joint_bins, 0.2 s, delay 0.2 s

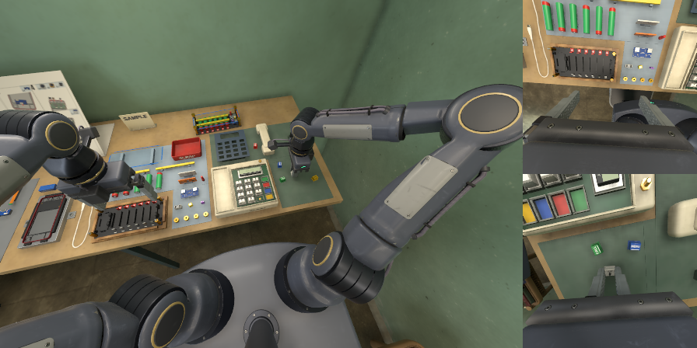R joints 38 31 53 116 -51 62 -41, 394 -208 25, -1 0 -100, 100 -9 -1, 17. L joints -28 -11 -19 115 -24 79 15, 301 265 178, 0 0 -100, 0 -100 0, 110. Torso joints 409. Base. Head -12 57. Camera 40 -14 607, 53 -11 -84, -20 -98 0

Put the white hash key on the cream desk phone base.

127 129 154 131 131 143 80 36 128 128 128 128 128 128 128 255 128 128 128 128 128 128
